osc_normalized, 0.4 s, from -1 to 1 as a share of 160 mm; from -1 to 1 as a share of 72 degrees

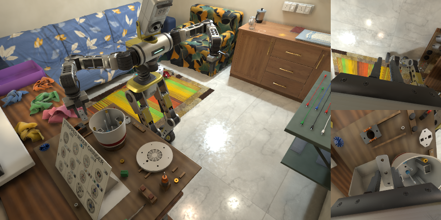R 92 -576 241, -1 -1 -100, 18 98 -1, 29. L 342 303 209, 0 0 -100, 0 -100 0, 23. Base. Camera 951 -807 927, -53 53 -67, 73 68 -3

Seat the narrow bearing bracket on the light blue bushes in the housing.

[0.408, 0.366, -0.056, -0.001, 0.003, 0.079, 0.65, 0.000, 0.000, 0.000, 0.000, 0.000, 0.000, 0.58, 0.000, 0.000, 0.000]
